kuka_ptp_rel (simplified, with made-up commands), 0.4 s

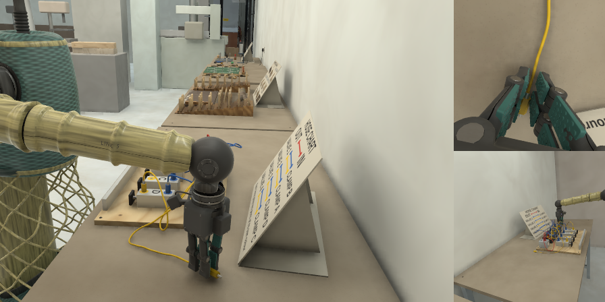R joints 98 41 72 61 -76 -84 -145, 935 -414 31, -6 2 -100, 28 96 0, 13. Torso joints 583. Base. Camera 1201 -1001 501, -33 88 -33, 93 36 3

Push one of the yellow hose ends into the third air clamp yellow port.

PTP_REL {A1 2.59, A2 2.16, A3 0.22, A4 0.12, A5 3.23, A6 -2.84, A7 24.77}
GRIP(7.1)
